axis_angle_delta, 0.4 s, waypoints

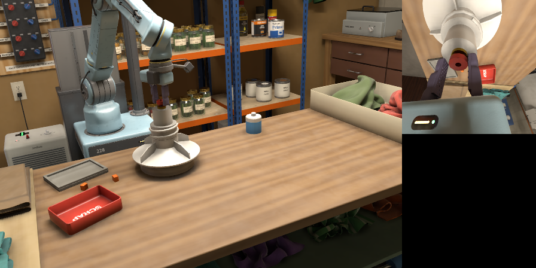R 565 108 212, 1 0 -100, 93 38 1, 35. Base. Camera 1591 -224 521, -86 37 -37, 42 91 -6

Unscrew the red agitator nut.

position: -0.1 -1.5 0.0; rotation: 0.01 0.00 -1.00 51.3
base: 0.0 0.0 0.0
